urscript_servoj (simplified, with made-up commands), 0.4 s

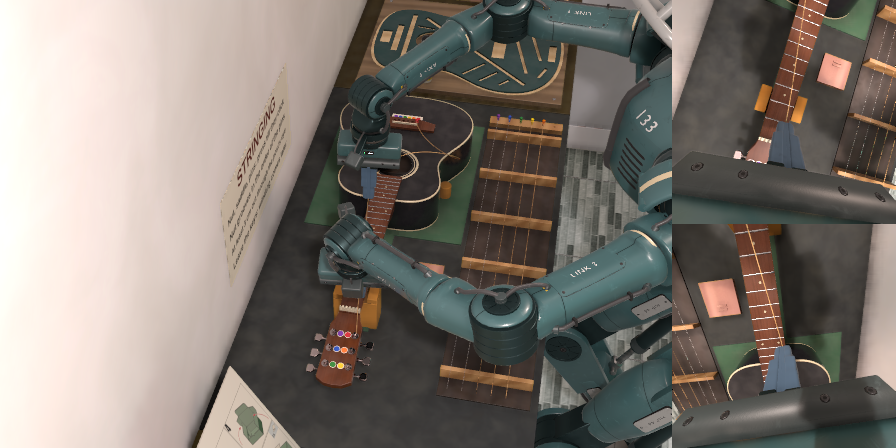R joints 91 12 -103 63 -83 77 134, 564 -54 832, 1 3 -100, 99 10 1, 0. L joints 82 43 -93 81 104 -67 -52, 533 181 819, 1 -37 -93, -100 -8 2, 0. Torso joints 323. Base. Camera 284 1339 2086, 17 -71 -69, -98 -22 -2
right: servoj([1.5849, 0.2065, -1.8060, 1.0971, -1.4432, 1.3431, 2.3413])
right: rq_move(255)
left: servoj([1.4309, 0.7576, -1.6271, 1.4194, 1.8091, -1.1687, -0.9024])
left: rq_move(255)
set_torso([0.323])
set_base([0.000, 0.000, 0.0000])

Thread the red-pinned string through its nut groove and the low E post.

right: servoj([1.5840, 0.1943, -1.8052, 1.0915, -1.4438, 1.3443, 2.3489])
left: servoj([1.4177, 0.7746, -1.6181, 1.4152, 1.8212, -1.1630, -0.9222])
set_base([0.000, 0.000, 0.0005])
